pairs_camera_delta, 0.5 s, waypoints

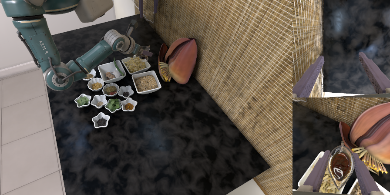R -6 -215 825, 46 -6 88, 78 51 -37, 50. L 13 -453 948, 0 60 80, -82 46 -34, 80. Camera 664, 0 -59 -81

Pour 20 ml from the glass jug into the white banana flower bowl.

R: position x=-7 y=-32 z=+36 rotation rx=+2.0 ry=-0.8 rz=-3.3 grip=-8 | L: position x=+0 y=+0 z=+0
